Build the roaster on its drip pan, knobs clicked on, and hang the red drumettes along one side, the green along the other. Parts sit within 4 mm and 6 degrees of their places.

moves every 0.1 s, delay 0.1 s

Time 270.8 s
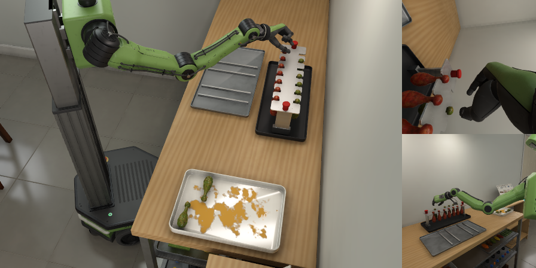C549 R583754591574563476543484589017t515524625i515569626m506543575r490540566e475752559

B500500435
B500500429
R499500500 B500500425
R499500499 B500500422
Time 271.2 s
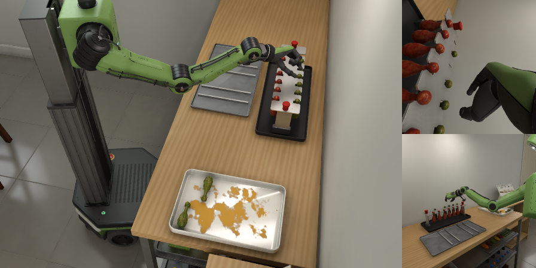C549 R584754550567563462560484579017t515524625i515569626m506543575r490540566e472752542

B500500422
B500500424
B500500429
B500500435
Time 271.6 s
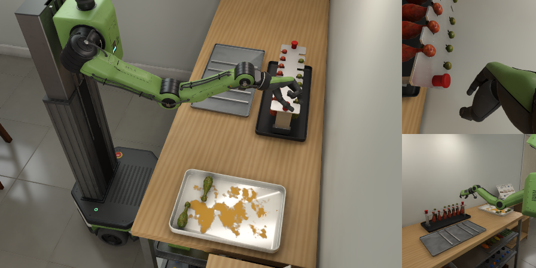C549 R573754499556563446578484561017t515524625i515569626m506543575r490540566e461752517

R500499501 B500500444
B500500453
R501500501 B500500464
B500500475
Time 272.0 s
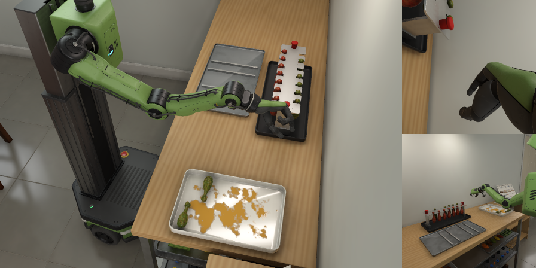C549 R562754474548563439585483550017t515524625i515569626m506543575r490540566e455752508

R501500501 B500500488
hold
R501500501
hold
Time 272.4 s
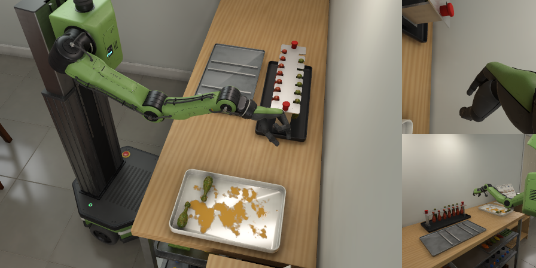C549 R559754469546563438587483547017t515524625i515569626m506543575r490540566e452752505

hold
hold
R493503494502502501500
R484507486505505503500
R473513478509509505500
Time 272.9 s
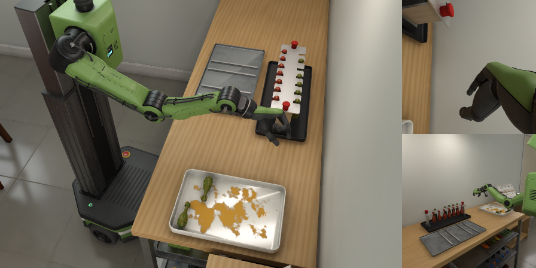C549 R558755468545564438587483546017t515524625i515569626m506543575r490540566e452752504

R464517473511512506500
R456519470512514506500
R452520470512515506500
R449522472512516507500
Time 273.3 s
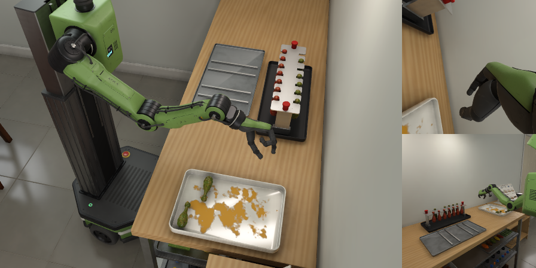C549 R541763456528578444595485526017t515524625i515569626m506543575r490540566e443761496

R447522475511517507500
R446522478511517506500
R445522480510518506500
R447521483508517506500
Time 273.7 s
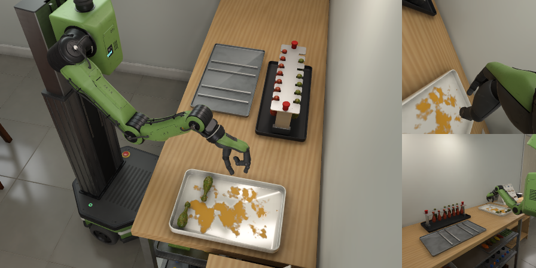C549 R517773447507588453600492500017t515524625i515569626m506543575r490540566e431770489

R452519487507515505500
R462515491505512504500
R473511495504509503500
R486506497502505502500
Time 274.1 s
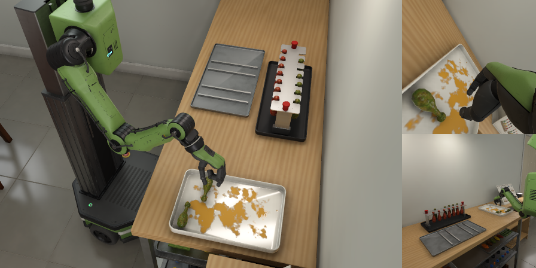C549 R498780442493592461598499479017t515524625i515569626m506543575r490540566e420775485

hold
hold
hold
R499510499
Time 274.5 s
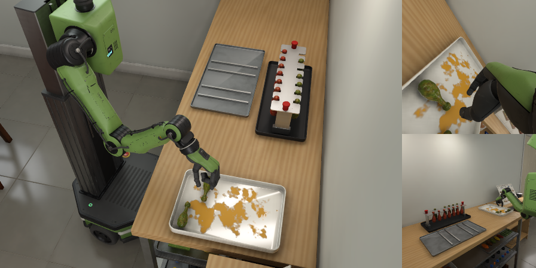C549 R496781442491592463597500476017t515524625i515569626m506543575r490540566e420775485

R498522499500501500500
R497532498501501500500
R497533498
R498528499
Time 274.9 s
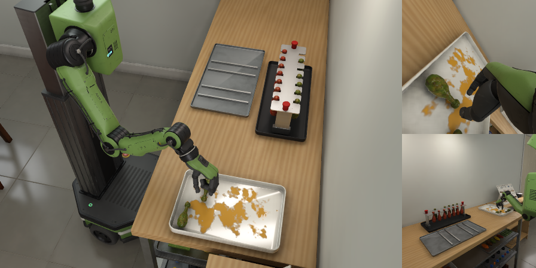C549 R495791441490593464597501475017t515524625i515569626m506543575r490540566e416777486

R499519500
R500510501
hold
hold
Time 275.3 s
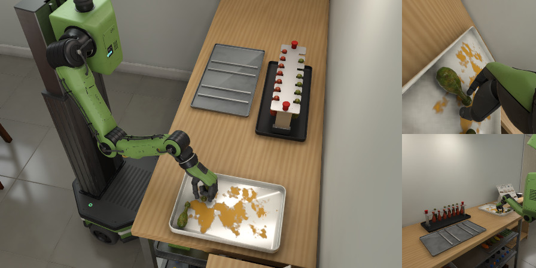C549 R495798441490593464597500475017t515524625i515569626m506543575r490540566e413780487

Rt500505500i500495500
Rt500506500
Rt500506500i500494500
Rt500505500i500494500
Rt500504500i500494500
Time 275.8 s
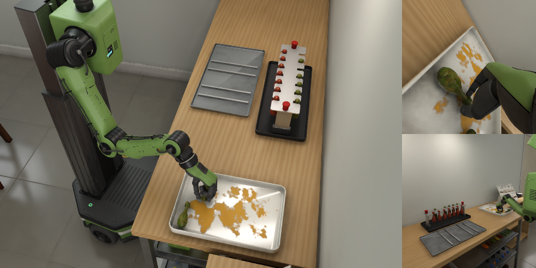C549 R495798441490593464597500475009t515530625i515564626m506543575r490540566e413780487

Rt500502499i500497499
Rt500505498i501495498m500500497r500500498
Ri501496498r500500497
R500499500t500507499i501494499m500500497r500500497
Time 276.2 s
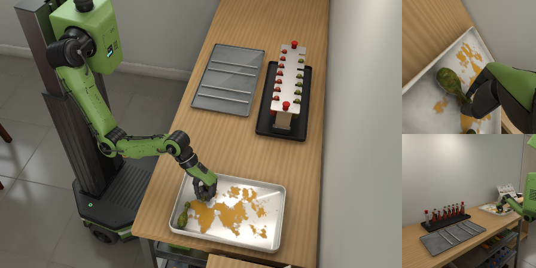C549 R495798441491593464597500475008t515530624i515562626m506544574r490540566e413780487

R500492501m500500497r500500497
R501484502
R502479504
R502478506501500500500m500500498r500501499
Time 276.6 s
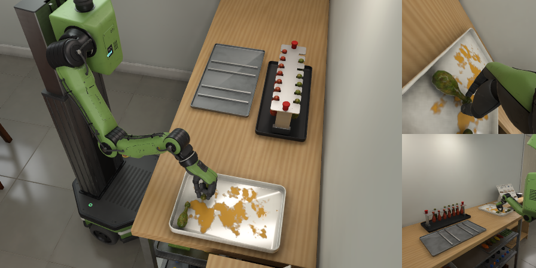C549 R495794441490593464597500475007t515531625i516562626m506544570r490540562e415779487

R502478509502500500500
R502480511502500499500
R503482512503500499500
R503485512
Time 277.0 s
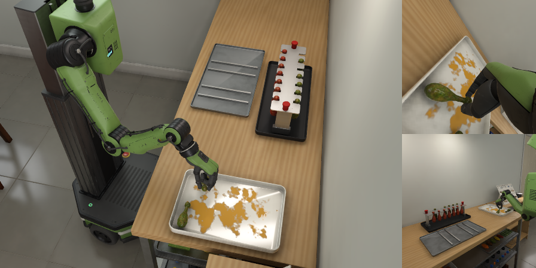C549 R496785446491594466597500475007t515531625i516562626m506544568r490541561e419777487

R502491508502500500500
hold
hold
hold
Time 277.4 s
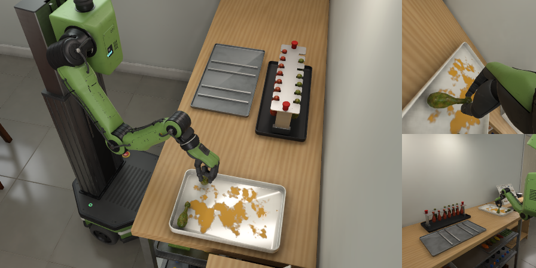C549 R496782448492594468597500475006t515531625i516562626m506544568r490541561e420776488

hold
Rt502509498i501492498
R500498500t503517494i503483494
R501489500t504526490i505474489m500500498r500501498
R503479498499500500500t503529488i505471487m500500497r500501497
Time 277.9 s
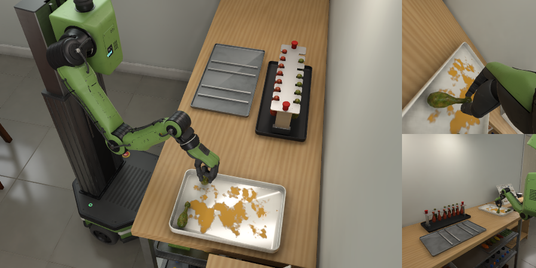C549 R496780448492594468597500475004t516533624i515561626m507544568r490541560e421775488

R511470492497498499500m500500497
R521465484494495499500m500500497r500501497
R533467474491493499500m500501498
R541473467489491498500i505472487m500501498
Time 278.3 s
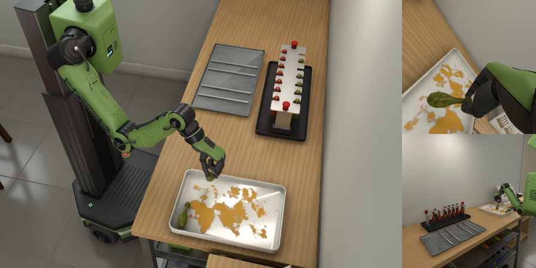C549 R505767441495592460598497482004t515533624i516560626m507544564r490543557e430766483

R543474464487490498500
R542472464486490498500
R540469465486490497500
R539468466485490497500
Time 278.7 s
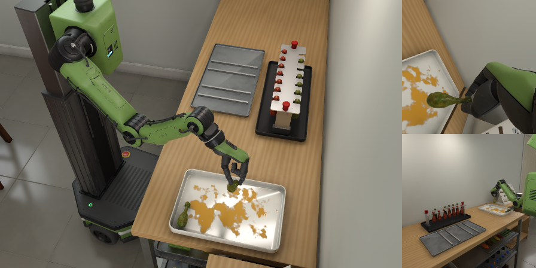C549 R523755425504582444600493497004t515533624i516560626m507545563r490543556e441751478

R535467469484491498500
R530467472485491498500
R522473479488494498500
R515480486491496498500
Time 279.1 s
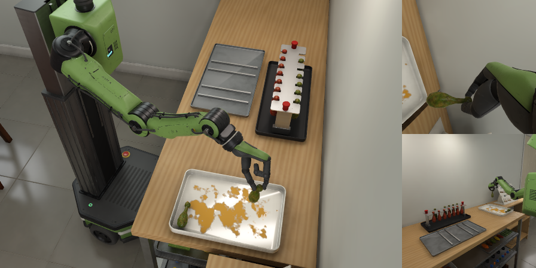C549 R536742413513571430599491510004t515533624i516560626m507545563r490543556e447738476

R507490493495497499500
hold
R501500500
hold
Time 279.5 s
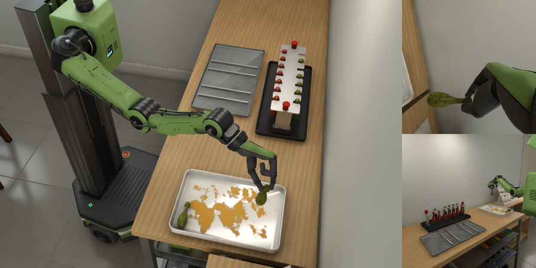C549 R538738411516566427599491513004t515533624i516560626m507545563r490543556e449732475

hold
hold
R499500501500500500500 B500500505
B500500515
R500500500 B500500528
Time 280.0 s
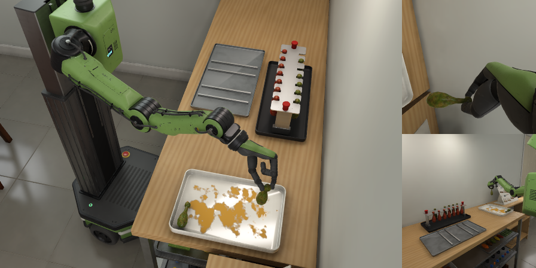C549 R540738412516566427599491514004t515533624i516560626m507545563r490543556e449732475

R502500501 B500500539
R502499502 B500500549
R501499502 B500500558
B500500565
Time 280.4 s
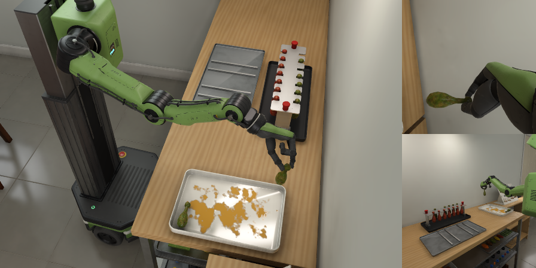C549 R561738437527566430595491528004t515533624i516560626m507545563r490543556e462732487

R500500501 B500500571
B500500576
R500500502t504528488 B500500579
B500500580
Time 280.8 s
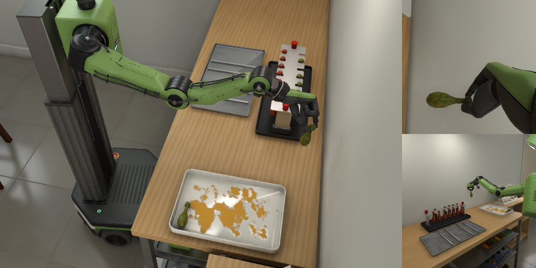C549 R585738481542566438587491549004t515534624i516560626m507545563r490543556e478732507

R500499501 B500500579
B500500578
B500500574
B500500569
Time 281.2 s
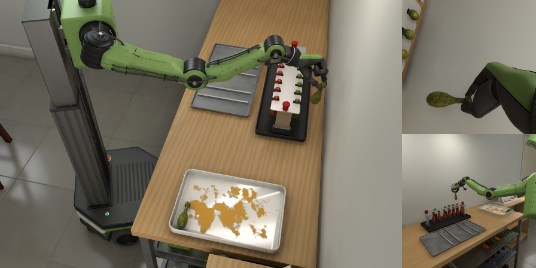C549 R600738530555566449573491568004t516534624i516560626m507545563r490543556e489732530

B500500562
B500500553
R499500499 B500500544
B500500534
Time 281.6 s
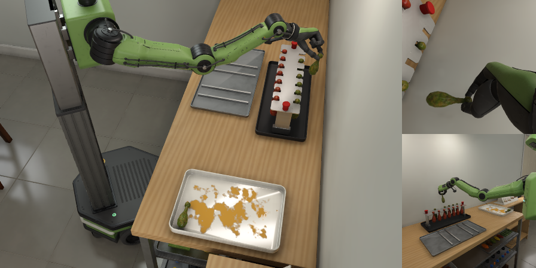C549 R603738563562566458562491578004t516534624i516560626m507545563r490543556e493732545

R500500499 B500500524
R500499499 B500500512
R500499498
hold
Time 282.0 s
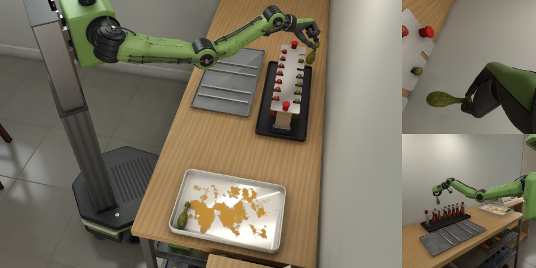C549 R602738576564566462558491581004t516534624i516560626m507545563r490543556e494732554

hold
hold
hold
R500509501500500499500
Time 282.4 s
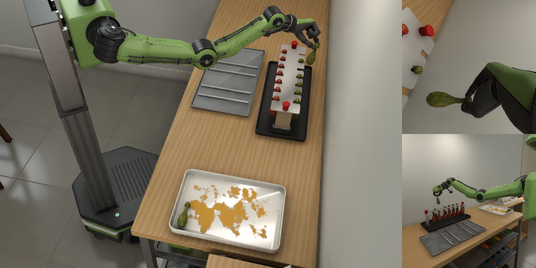C549 R602738575564566461558491581004t516534624i516560626m507545563r490543556e494732553

R501519501500500498500
R501531501500499497500
R500538502500499496500
R498541502500499496500
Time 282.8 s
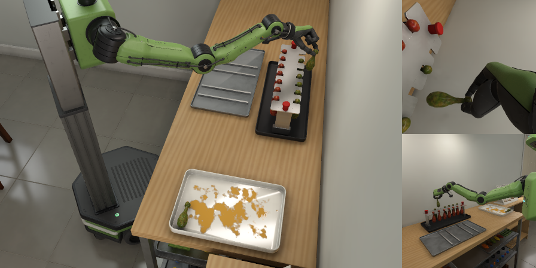C549 R603750576567563462557489582004t516534624i516560626m507545563r490543556e492740552

R495537502500499497500
R491532502500499499500
R488526503500499500500
R486516504500499500500
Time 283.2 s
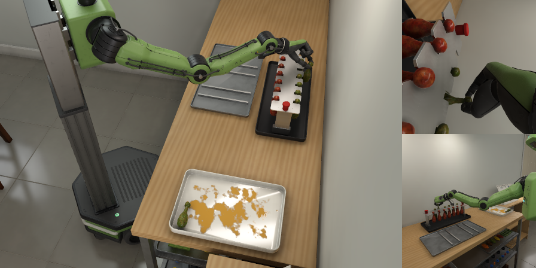C549 R600763576569562463555487582004t516534624i516560626m507545563r490543556e488748551

R485506504500499500500
R486501503500499500500
R488501503500499500500t503521492i503478491
R492501501t501507498i501492498
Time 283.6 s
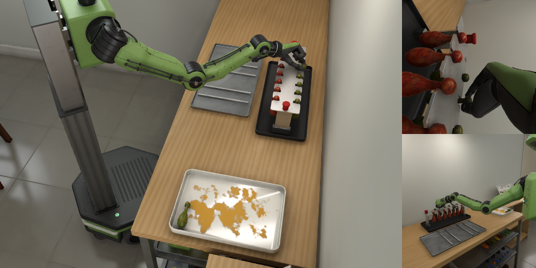C549 R594766578570562465554487583004t516534624i515560626m507545563r490543556e483757550

R497500500t500499500i501501500
Rt500498500i501502500
Rt500498500i500503500
Rt500497500i500503500
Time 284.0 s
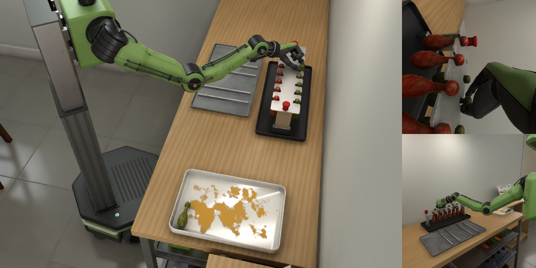C549 R593766578570562465553487584009t516530624i516563626m507545563r490543556e482758550

Rt499491499i499509499m500499505r500498504
Rt499493500i499507499m500499504r500497506
Ri499504500m500498508r500498507
Rm500500506r500499505
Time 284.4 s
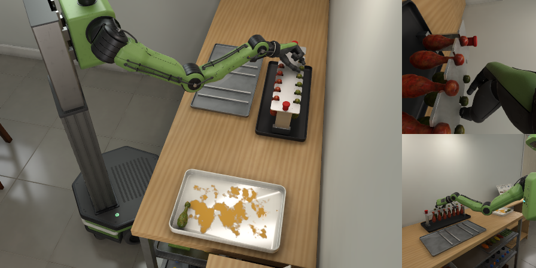C549 R593766578570562465554487583019t515523624i515571625m507543568r490540562e482757550

Ri500499500m500500506r500500504
Rm500500502
Rm499500502
hold
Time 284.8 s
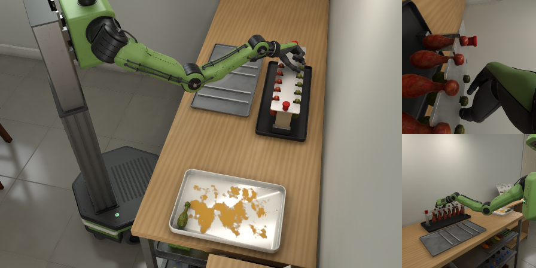C549 R593766578570562465554487583019t515523624i515570625m506543573r490540566e482757550

hold
hold
hold
R500489501
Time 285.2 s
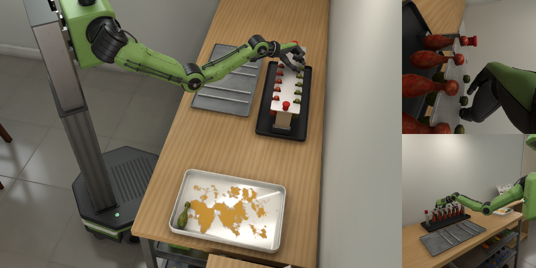C549 R593766578570562465554487583019t515523624i515570625m506543574r490540566e482757550

R501478501
R500472500
R500475500
R500485500
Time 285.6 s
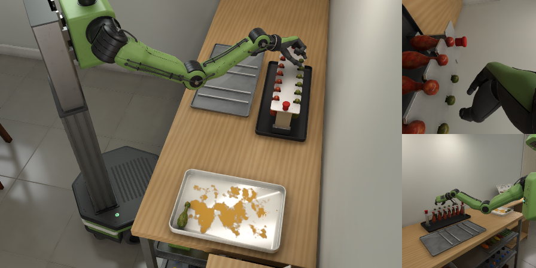C549 R593756578570562464554487583019t515523624i515570625m506543574r490540566e485754551

R500494500500500500500
hold
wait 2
B500500495
B500500487
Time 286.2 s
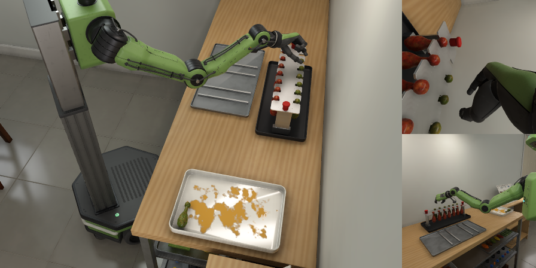C549 R593755578570562464554487583019t515523624i515570625m506543574r490540566e485753551

B500500476
R500500498 B500500467
B500500458
R500500499500500500500 B500500450
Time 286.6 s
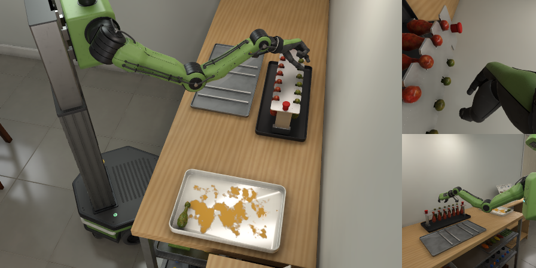C549 R593755562567562459560487579019t515523624i515570625m506543574r490540566e483753541

B500500442
B500500436
R499499499 B500500430
B500500425
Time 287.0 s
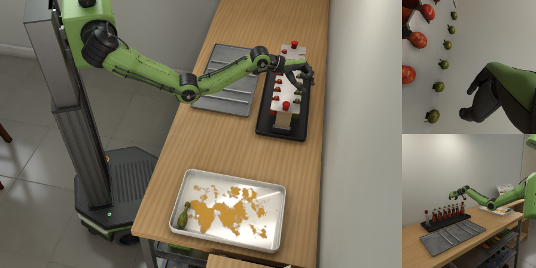C549 R589755524559562447573487567019t515523624i515570625m506543574r490540566e476753522

B500500422
B500500420
R500500500 B500500418
B500500418
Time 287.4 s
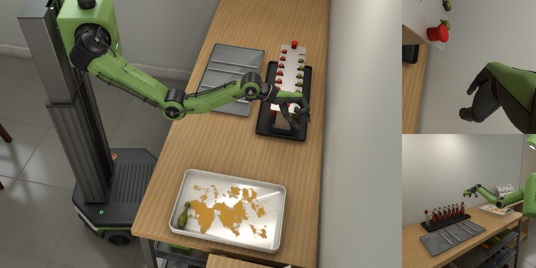C549 R576755482547562437585487550019t515523624i515570625m506543574r490540566e467753506

B500500419
B500500421
B500500424
B500500429
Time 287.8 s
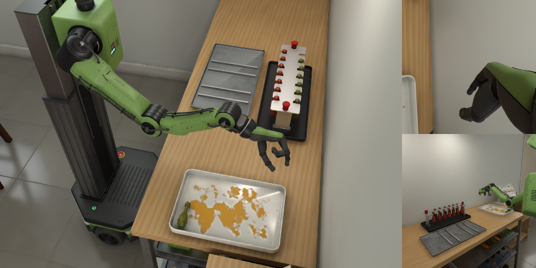C549 R546755433528562426596487526019t515523624i515570625m506543574r490540566e445753483

B500500435
B500500441
R500500501 B500500449
B500500457
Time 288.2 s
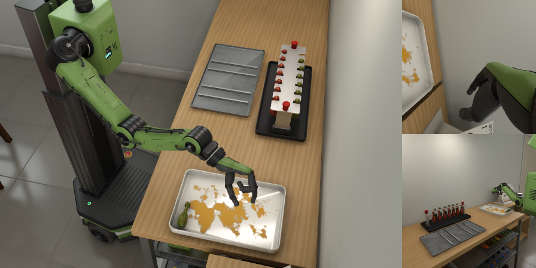C549 R521755407515562423599487509019t515523624i515570625m506543574r490540566e433753475

R501500501 B500500466
B500500474
B500500484
R501499501
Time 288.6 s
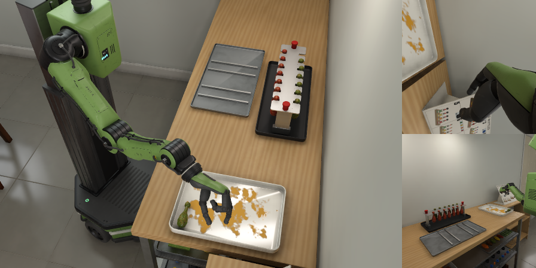C549 R502755392506562422599487498019t515523624i515570625m506543574r490540566e422753470

hold
hold
hold
hold
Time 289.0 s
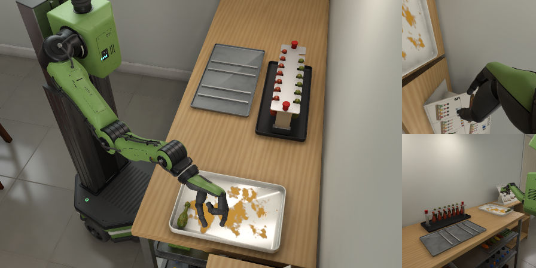C549 R502755392506562422599487497019t515523624i515570625m506543574r490540566e422753470

R498505507503500500500t500504500i500496500
R497512516506501501500t501507499i501494499
R494519526510502501500t500503500i500497500
R491523532513503501500t501509498i501492498m500500499r500500499
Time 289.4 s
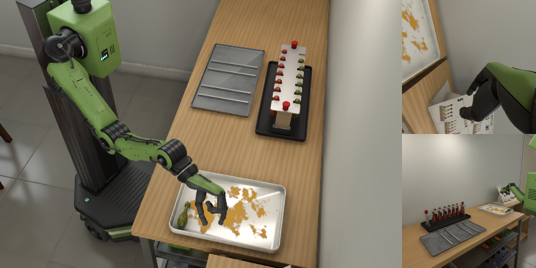C549 R501757395505565424599488496014t515526624i516567625m506543574r490540566e422755471

R488526539516504502500t500499500i499501500m501500500r500500501
R485527544517505503500
R482527545517505503500t499496501m500500501r500500501
R480525545517506503500
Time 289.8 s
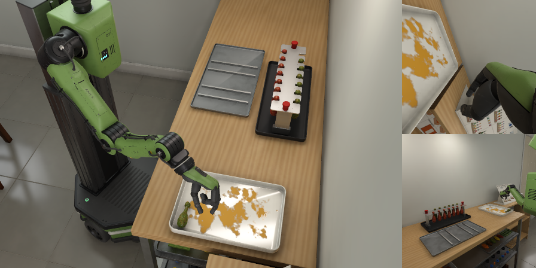C549 R496769412500580440599492489011t515529624i515566625m507543574r490540566e419764477

R479521542516506503500
R480518538514506503500
R484514529511504503500
R489509520508503503500
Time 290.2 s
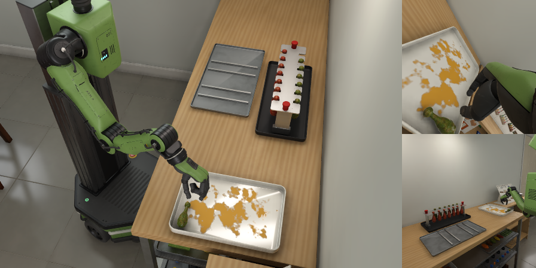C549 R486779432492592462598500479013t515527624i515567625m506543574r490540567e414773486

R495504511
hold
hold
R500500500
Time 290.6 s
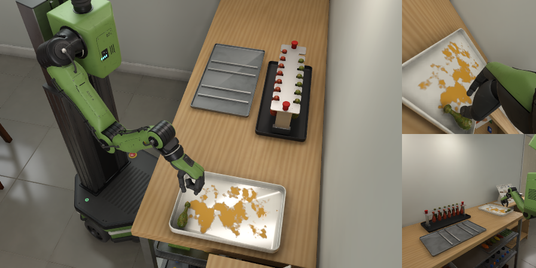C549 R483781436489594467597503477013t515527624i515567625m506543574r490540567e414774488

R500502500
R498512498499501499500
R496523496498501499500
R494531496498501499500
R494534497498500499500
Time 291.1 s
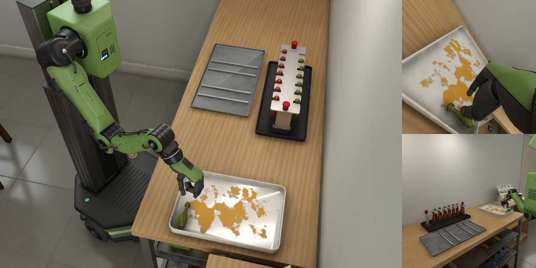C549 R482788435490593465597502476013t515527624i515567625m506543574r490540567e409777489

R496529498
R499521499
R500510500
hold
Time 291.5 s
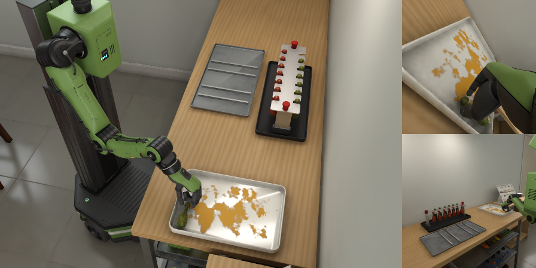C549 R481799434490593464597501476013t515527624i515567625m506543574r490540567e406780491

hold
Rt500505500i500497500
hold
Rt500505500i500496500
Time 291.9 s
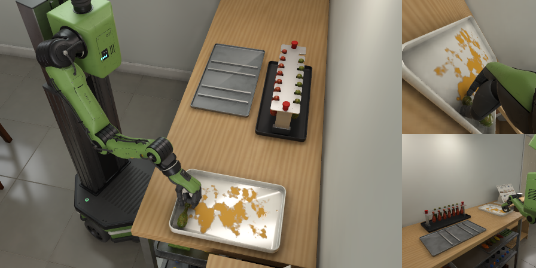C549 R481799434491593464597501476011t515529624i515566625m506543574r490540567e405780491

Rt500505500i500496500
Ri500496500
Rt501503499i501497499m500500499r500500499
Rt501503499i501496499m500500497r500500497
Rt501506499i501494499
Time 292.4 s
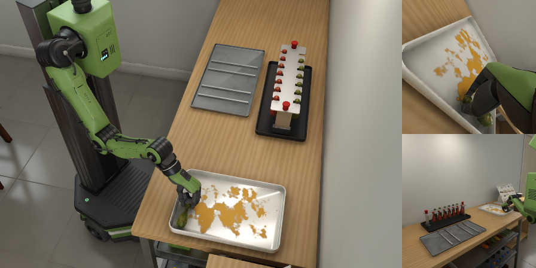C549 R481799434491593464597501476006t515532625i515564626m506543574r490540566e405780491

R500499500t500506499m500500497r500500497
R500493499m500500497r500500497
R500485498499500499500
R499479497
